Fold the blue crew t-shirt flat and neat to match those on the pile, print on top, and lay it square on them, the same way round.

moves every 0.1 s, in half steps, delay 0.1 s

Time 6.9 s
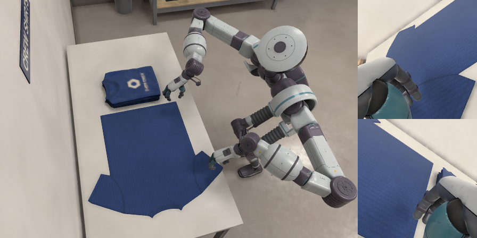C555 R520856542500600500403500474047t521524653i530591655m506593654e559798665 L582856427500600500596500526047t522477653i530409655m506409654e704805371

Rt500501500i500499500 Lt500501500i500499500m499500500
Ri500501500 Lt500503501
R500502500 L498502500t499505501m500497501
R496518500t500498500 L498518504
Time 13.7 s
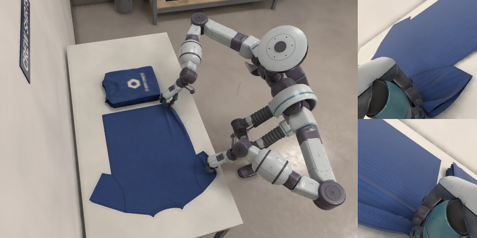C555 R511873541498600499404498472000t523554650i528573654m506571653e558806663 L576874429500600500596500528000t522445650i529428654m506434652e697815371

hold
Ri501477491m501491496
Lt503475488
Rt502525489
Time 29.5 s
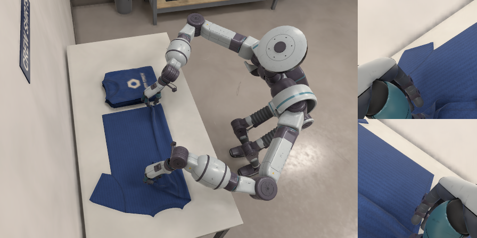C555 R486862534499600499404499471015t522543652i530578654m506578654e551800652 L497863407500600499596501528013t522457652i530424654m506423654e630837386

R537518512i500497501 L543524512t500497499i500503499e539500484
R528520509t500506499i500495499m500498500 L534528508t500499500i500502500
R516516505t501516495i499490497m500496498 L520518507m500501500
Rt500499500i500499500m500499500 Lt500502501
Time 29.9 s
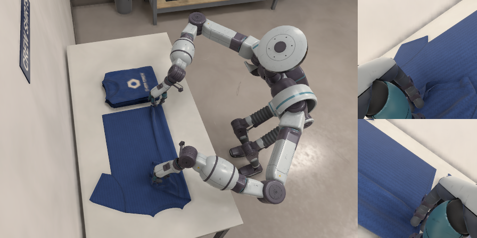C555 R495865537500600500404499472012t522543653i530575654m506575654e553801656 L507867410500600500596500528010t522456652i530426654m506425654e639837382

R500500500t500502500i500497500m500498500 L500500500500500500500
Rt499491503i500504502m500502501
Ri500503501
R498502500 L498502500
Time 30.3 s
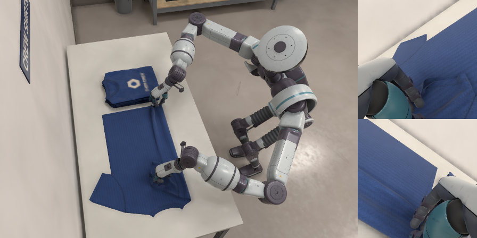C555 R496866537500600500404500471005t522547652i530571654m506573654e553801656 L508867410500600500596500528013t521458653i530426655m506426654e640838382

R492510496 L492508498
R484518491 L488516499
R477524487 L484522497
R477522487 L484520497
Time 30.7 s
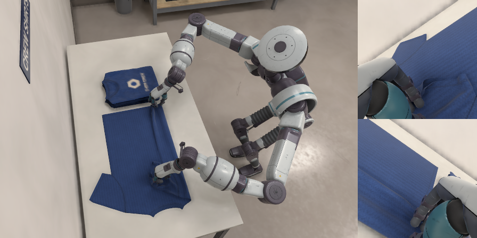C555 R494868536500600500404500471012t521542653i530574655m506575654e552802655 L507869410500600500596500528013t521459653i530426655m506426654e639838383

R480514491 L480512495
R482504495 L474502493
R484500495 L472498491
R482500495 L472500491
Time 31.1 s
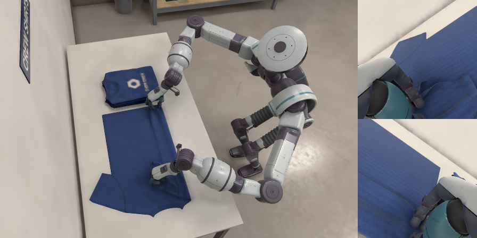C555 R490871534500600500404500471012t521542653i530574655m506575654e550804652 L502872409500600500596500528012t521459653i530426655m506426654e636840384

R482500493 L472502491
R482500495e496494492 L472500491
R482500495 L471500489
R482500495 L472500491
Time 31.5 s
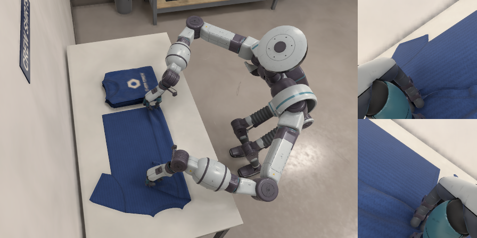C555 R486871533500600500404500471012t521542653i530574655m506575654e549803650 L496872407500600500596500528012t521459653i530426655m506426654e631840387

R482500495 L474500491
R482500495 L472500491
R482500493 L472500491
R482500495 L472500491e478492509
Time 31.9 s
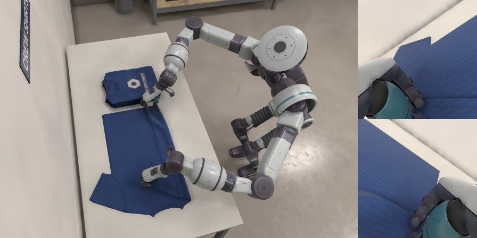C555 R482871532500600500404500471012t521542653i530574655m506575654e548803648 L490872405500600500596500528012t521459653i530426655m506426654e625840390

R482500495 L472500491
R482500495 L472498491
R482500495 L472500491
R482500493 L471500489
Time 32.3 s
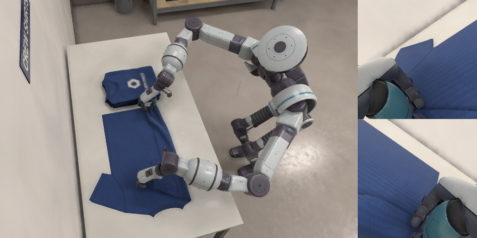C555 R478871531500600500404500471012t521542653i530574655m506575654e547803646 L484872403500600500596500528012t521459653i530426655m506426654e620838392

R482500493 L472500491
R482502495 L471500489
R482500495 L472500491
R480498495 L472496491
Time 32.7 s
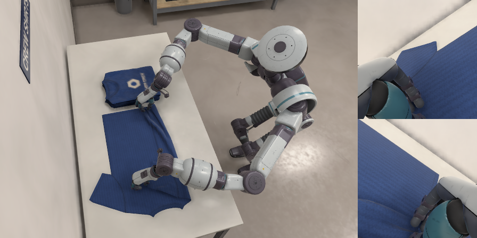C555 R474871529500600500404500471012t521542653i530574655m506575654e546804643 L478872401500600500596500528012t521459653i530426655m506426654e615838395

R476486493 L470484491
R471472489 L468472491
R466462490e491480478 L468466489
R468464491e493478482 L470468491
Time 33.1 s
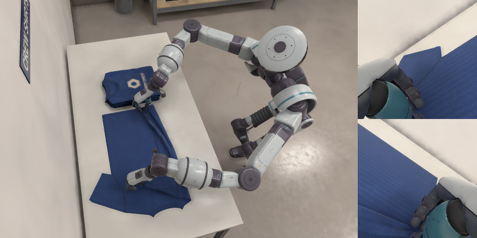C555 R469868528500600500404500471013t521542653i530574655m506575654e544803640 L472869400500600500596500528012t521459653i530426655m506426654e609835399

R480478493 L480480493
hold
R500500500
hold
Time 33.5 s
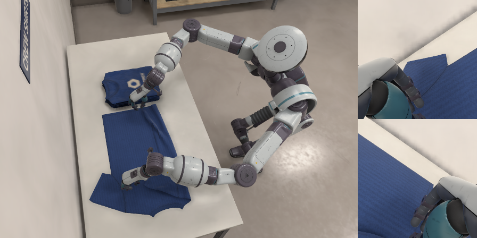C555 R465863526500600500404500471013t521542653i530574655m506575654e543800637 L467865398500600500596500528012t521458653i530426655m506426654e604832402

hold
hold
R518500503
R536500506
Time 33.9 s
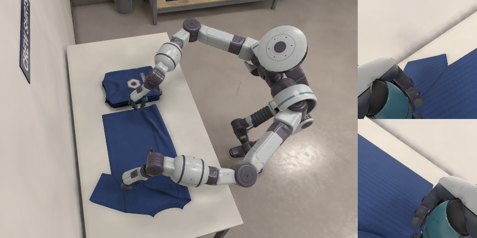C555 R465863527500600500404500471013t521542653i530574655m506575654e543800637 L467865398500600500596500528012t521459653i530426655m506426654e605832402

R550498510
R557498512
R559502513
R555508512 L500500500
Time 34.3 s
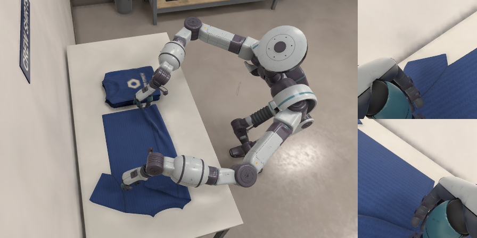C555 R474863528499600500404499472013t521542653i530574655m506575654e546800643 L467865398500600500596500528012t521459653i530426655m506426654e605832402

R547516512
R538522508
R522516505
hold
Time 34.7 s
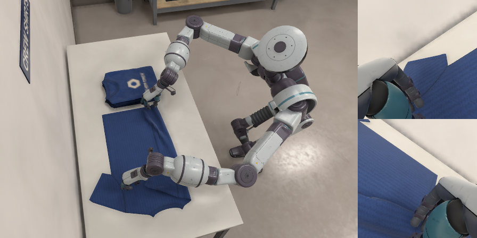C555 R484866530499600500404499471013t521542653i530574655m506575654e548802648 L468865398500600500596500528012t521459653i530426655m506426654e605832402

hold
hold
R496506500
R494512500e498498496
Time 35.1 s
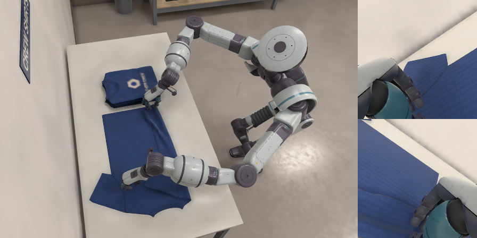C555 R485867531500600500404500471013t521542653i530574655m506575654e548802648 L467865398500600500596500528012t521458653i530426655m506426654e605832402

R494516500
R492514498
R492516500
R494516500
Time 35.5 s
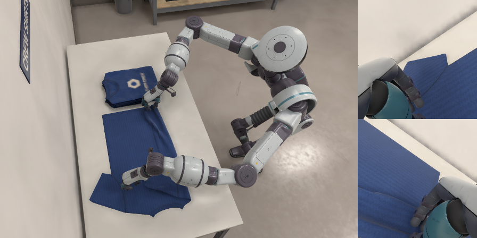C555 R484869530500600500404500471013t521542653i530574655m506575654e548802648 L467865398500600500596500528012t521459653i530426655m506426654e605832402

R502510502
R510502504
R514500505
R514500507
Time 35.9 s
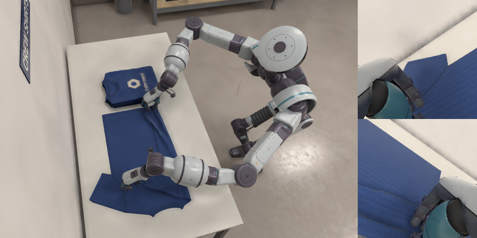C555 R484871531500600500404500471013t521542653i530574655m506575654e548803648 L467865398500600500596500528012t521459653i530426655m506426654e605832402

R512500507
R512500505
R514500503
R514500505
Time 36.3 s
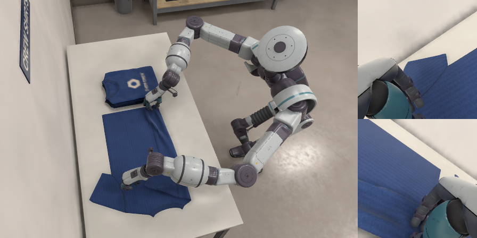C555 R487871532500600500404500471013t521542653i530574655m506575654e549803650 L467865398500600500596500528012t521459653i530426655m506426654e605832402

R512500505
R512500505
R512500505
R512502505
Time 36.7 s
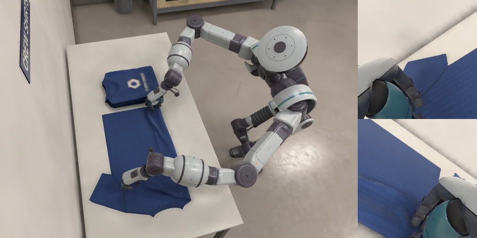C555 R490871533500600500404500471013t521542653i530574655m506575654e550803651 L467865398500600500596500528012t521459653i530426655m506426654e605832402

R508502504
hold
hold
hold
R504500500
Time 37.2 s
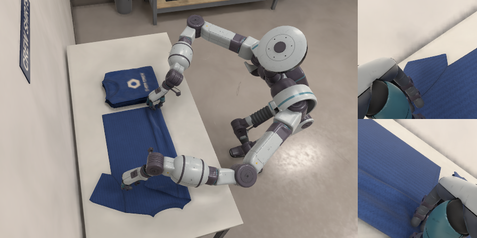C555 R491871534500600500404500471013t521542653i530574655m506575654e551804653 L467865398500600500596500528012t521459653i530426655m506426654e605832402

R508500502
R510500504
R510502504
R508502504
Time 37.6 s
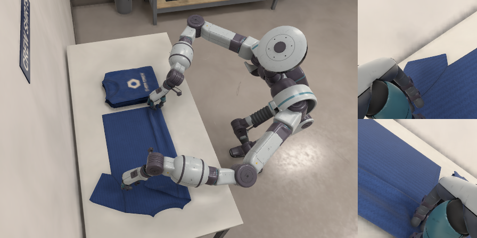C555 R493871534500600500404500471013t521542653i530574655m506575654e551804653 L467865398500600500596500528012t521458653i530426655m506426654e605832402

R508502504
R508502504i500499499
R510498502
R506482502
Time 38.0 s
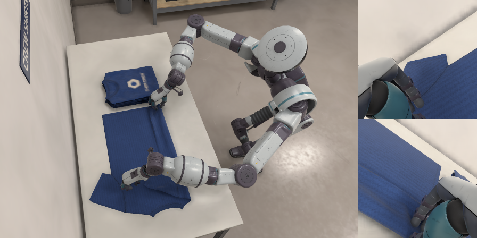C555 R495871535500600500404500471012t521542653i530574654m506575654e552804654 L467865398500600500596500528012t521459653i530426655m506426654e605832402

R502466500e502478504
R500456500i500501501
R500456500
R500472500
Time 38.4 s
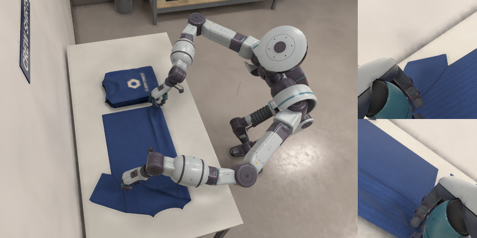C555 R495864535500600500404500471013t521541653i530574655m506575654e552801655 L467864398500600500596500528012t521459653i530426655m506426654e605832402

hold
hold
hold
B502502500
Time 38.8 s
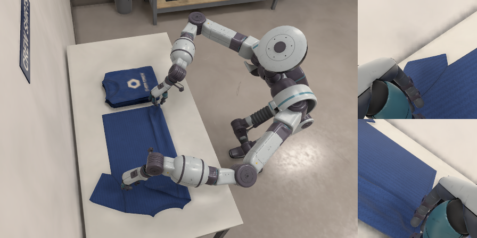C555 R495862535500600500404500471013t521541653i530575655m506575654e552799655 L467865398500600500596500528012t521458653i530426655m506426654e605832402

B508507501
B516515501
B524523502
B531529502
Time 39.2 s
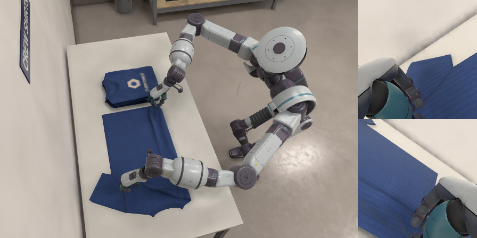C555 R493862530500600500404500471013t521541653i530575655m506575654e550799651 L465863394500600499596500528012t521459653i530426655m506426654e603832398

B535532502
B536533502
B535532502
B531529502
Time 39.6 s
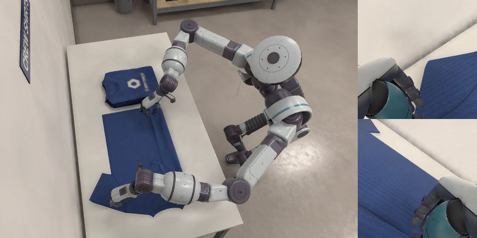C555 R482862511500600500404500471013t521541653i530575655m506575654e539799634 L455865374500600500596500529012t521459653i530426655m506426654e594832381

B525524502
B518517502
B509509501
hold
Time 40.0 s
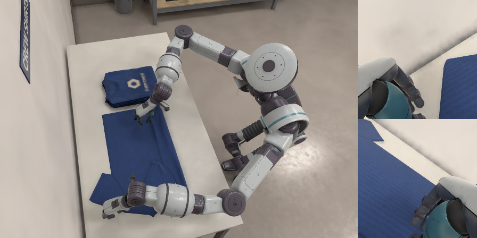C555 R475862498500600500405500470013t521541653i530575655m506575654e531799620 L449865361500600500596500530012t521458653i530426655m506426654e587832368

hold
hold
hold
hold
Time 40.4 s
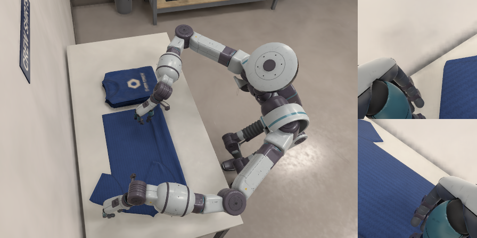C555 R476862499500600500405500470013t521541653i530575655m506575654e531799620 L450864362500600500596500529012t521459653i530426655m506426654e586832367

hold
hold
hold
hold
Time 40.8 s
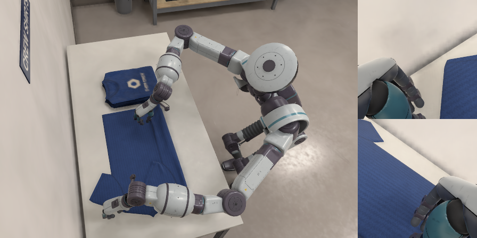C555 R475862499500600500405500470013t521541653i530575655m506575654e530799619 L449865362500600500596500530012t521459653i530426655m506426654e586832367

hold
R478496509t500499500i500501500m500501500 L490498510t500501500i500499500m500498500
R455494520 L479494521m500499500
R435492529t500497500i500503500m500503500 L469490531t500503500i500497500m500497500
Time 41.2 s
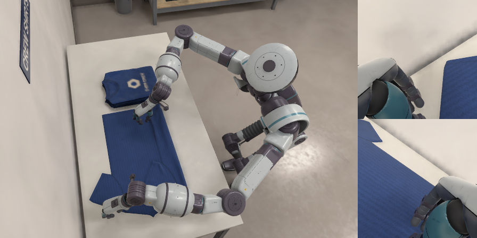C555 R473861500500600500405500470014t521541653i530575655m506575654e530799619 L448864363500600500596500530014t521459653i530425655m506425654e586832368

R425494531t500499500i500501500m500501500 L464492536t500501500i500499500m500499500
R415494530500502500500t500496500i500503500m500503500 L462494538t500504500i500496500m500496500
R411496528t500499500i500501500m500501500e493496488 L460496540500502500500t500501500i500499500m500499500
R407496524t500496500i500504500m500504500e491496484 L458498540t500504500i500496500m500496500
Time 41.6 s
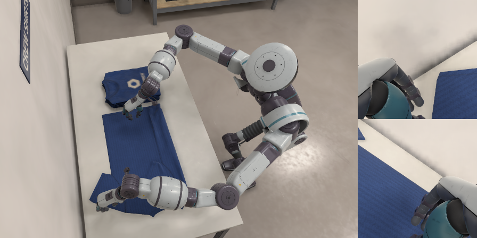C555 R456860506501600500404501471020t521538653i530578655m506578654e531799620 L441863370500600500596500529020t521462653i530422655m506422654e579830374

R403496524t500499500i500501500m500501500e489500480 L456498540t500501500i500499500m500499500
R403502520t500496500i500504500m500504500e485504473 L456498540t500504500i500496500m500496500
R407506516498502502500t501499500i500501500m500501500e480506465 L456502540t500501500i500499500m500499500
R412514510t501496500i500504500m500504500 L460510536t500504500i500496500m500497500
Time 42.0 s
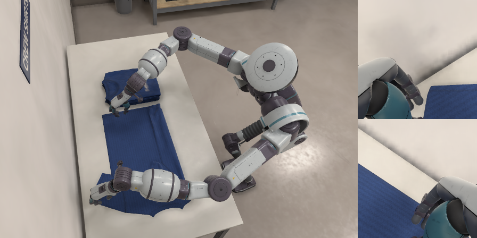C555 R437860511501600500404501471026t521535653i530581655m506581654e528799615 L432862379501600500596499529026t521465653i530419655m506419654e570828382

R420520506t500499500i500501500m500501500 L463512532t500501500i500499500m500499500
R430524503t500496500i500504500m500504500 L469518527t500504500i500496500m500496500
R444522500 L475516523t501504500
R466514500t500497500 L485510513
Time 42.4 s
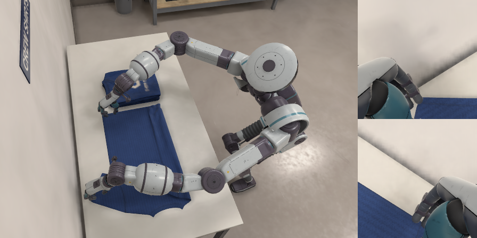C555 R421864513501600500404501472032t521532653i530584655m506585654e524802607 L425865385501600500596499529032t521468653i530416655m506416654e563826392

Rm500501500 Lm500499500
hold
hold
hold
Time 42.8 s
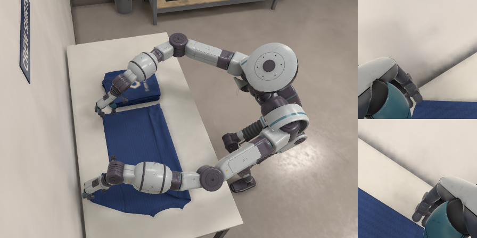C555 R418865513500600500404500472036t521530653i530586655m506586654e522803604 L423866387500600500596500529036t522470653i530414655m506414654e562826394

hold
hold
R498500500 L500502500
hold
hold
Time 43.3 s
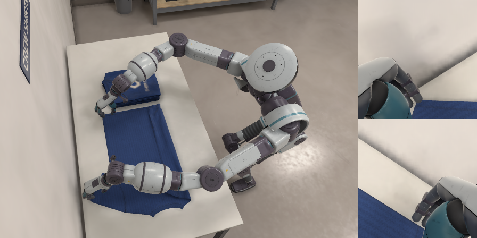C555 R418865513500600500404500472036t521530653i530586655m506586654e523803604 L423866387500600500596500529036t522470653i530414655m506414654e562826394

hold
R498510502 L498510502
R496520504 L498520502
R492528506 L498526502
R492526506 L498524502
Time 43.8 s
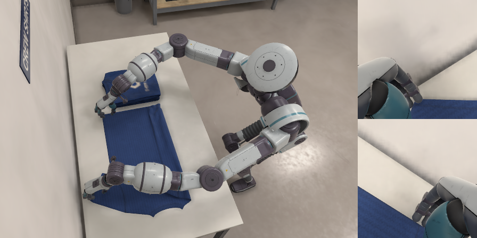C555 R417868514500600500404500472036t521530653i530586655m506586654e522804604 L423869387500600500596500529036t522470653i530414655m506414654e562827394

R496520504 L498518502
R500510502 L500512500
R500508500 L500508500
R500508500 L500508498
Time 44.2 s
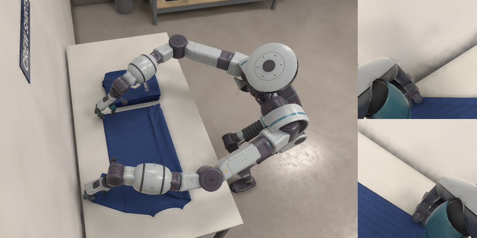C555 R416871514500600500404500472036t521530653i530586655m506586654e522806604 L423873387500600500596500529036t522470653i530414655m506414654e562828395

R500510500 L500508500
R500508500 L500510500
R500506500
Ri500501500
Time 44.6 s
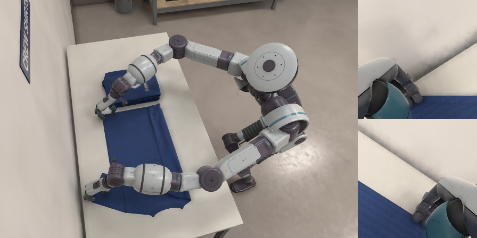C555 R416873514500600500404500472036t521530653i530585655m506586654e522807604 L423874387500600500596500529036t522470653i530414655m506414654e562829395

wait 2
L500504500i500500499
R500508500 L500506500t499500500
hold
Ri500501500 L498506500i500499500
hold
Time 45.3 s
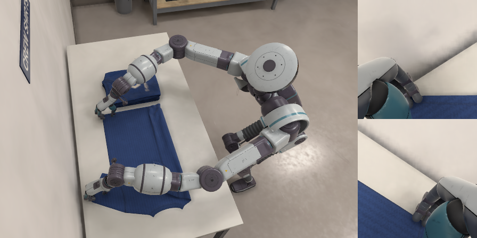C555 R416873514500600500404500472036t521530653i530586655m506586654e522807604 L423874387500600500596500529035t521470653i530414654m506414654e562830395

hold
L498508498
hold
Rt501499500m501501501 Li500500501
hold
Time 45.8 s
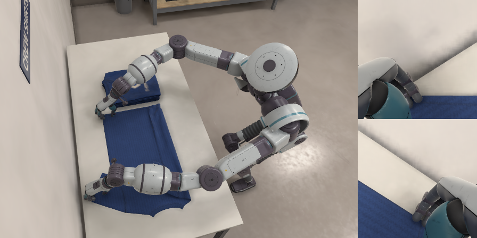C555 R416873514500600500404500472036t521530653i530586655m506586655e522807604 L423874387500600500596500529036t521470653i530414655m506414654e562829396

hold
L500510498t500501500
Rt500501500i500499500m499498500 Lt500498500i500501500m500501500
R502508500t500504499i500498499 L502510500t501495499i500504499
R504508502t501513497i500492498m500495498 L504510500t501488498i500509498m500504499
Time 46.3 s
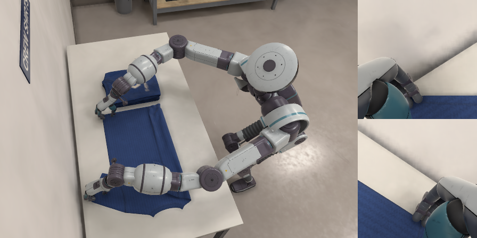C555 R416873514500600500404500472035t521530653i530586655m506585655e522807604 L423874387500600500596500529035t521470653i530415655m506414654e562830395

R506508502t502524494i500485496m500492497 L506508500t502478494i500514496m500507498
R506506502t503531489i499480494m500490496 L504508502t503471490i500519494m500510497
R504504502t503524491i499484495m500491497 L504506502t503475491i500516495m501509497
R504500504i500488497m500493499 L506502502m501507498
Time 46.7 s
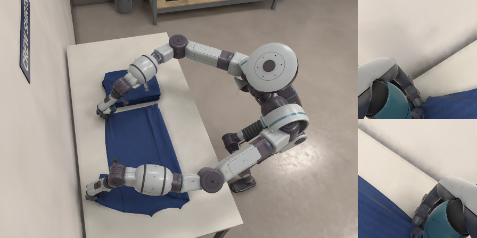C555 R418874514500600500404500472001t523552647i529572651m506576651e523807605 L424875387500600500596500529001t523448648i530430651m506424651e563831394

R506500504t502516494i500487496m500495499 L508502502i499512496m500505499e509500488
R506502504t502517493i500486495m500495499 L508502502t502487495i499513496
R506502502t502516494i500486495m501495499 L506504500t502488496m500502501
R506502502t501515495i500486496m501495500 L506504502t502487496m500502501
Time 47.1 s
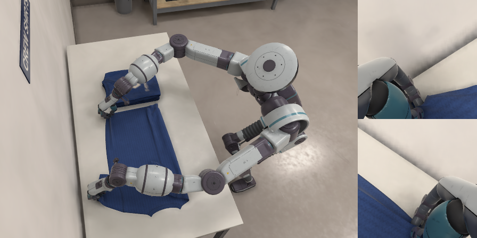C555 R419873515500600500404500472000t523553648i530572652m506571651e523807606 L426875388500600500596500529000t522446648i530429652m506429650e564831392

R506502500 L506504502i500514496m500503500
R506504502t501518493i499484495m500494499 L506504502t502485494i500516495m500504499
R506504502i499483494m500494498 L506506502
R504504502t502521491i499482493m500493497 L506506502t502481492i499518493m500504499
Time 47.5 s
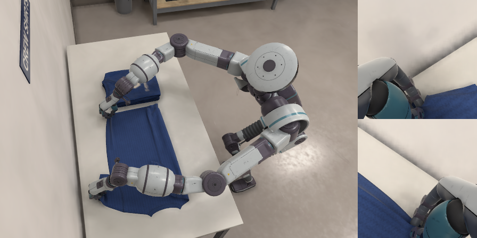C555 R420873516500600500404500472000t523552650i530571653m506570652e524807607 L427875388500600500596500529000t523447649i530429653m506433651e566832391

R504504502t502522490i499481492m500493497 L506506502t503479491i499520492
R506504502t502523490i499480492m500492497 L506506500t503478490m500504499
R506504502t502524489i499479492 L506506502t503477489i498522491
R506504502t503525489i500479491m501492497 L506506502m500503499
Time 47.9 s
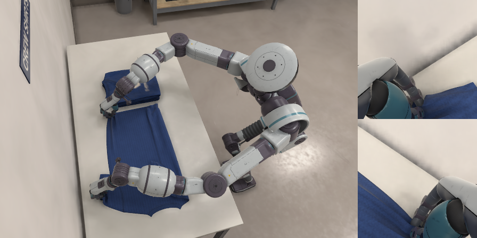C555 R421873516500600500404500472000t523552650i529571654m506568652e524807608 L428875388500600500596500529000t523445649i532430654m506436650e567833389

Ri500478491 Lt503477489m500503499
Rt503526488m501492496 Li499523491
Rm500491496 Lm501503499
Rt503527488 Lt505476489m501504499
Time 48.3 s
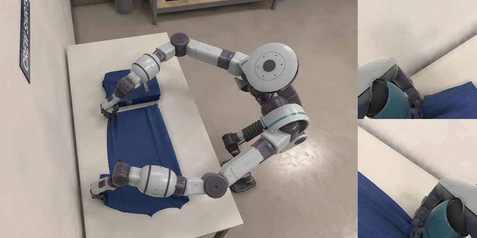C555 R422873516500600500404500472000t523552650i528571654m506568653e525807609 L429874389500600500596500529000t520446649i528430654m506436651e567833388

Ri501477490 L500508500t505475489i501524490
hold
Lt506474488m500504498
Rm501493497 Li502525489
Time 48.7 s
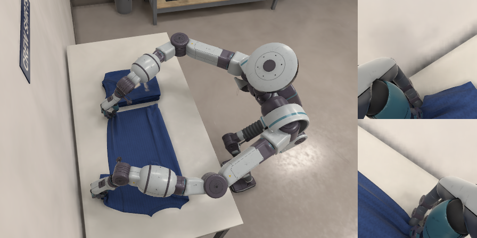C555 R422873516500600500404500472000t524554650i534570654m505566652e525807609 L429874389500600500596500529000t519446650i527430655m506437651e567833388

Rt502526488 Lt506474488
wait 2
Rt502526487i495477490m501492496
hold
Lt507473488
